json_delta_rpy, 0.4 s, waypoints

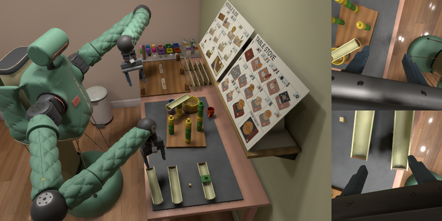R 631 -352 144, 14 -20 -97, -83 -56 -1, 82. L 519 -25 394, 20 -22 -96, -97 -15 -17, 66. Camera 769 -1113 1155, -7 75 -66, 100 6 -4

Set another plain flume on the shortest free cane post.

{"right": {"position": {"x": -13.4, "y": -64.3, "z": -28.3}, "rotation": {"roll": -0.3, "pitch": 0.3, "yaw": -15.5}}, "left": {"position": {"x": -0.1, "y": 0.1, "z": 0.1}}}
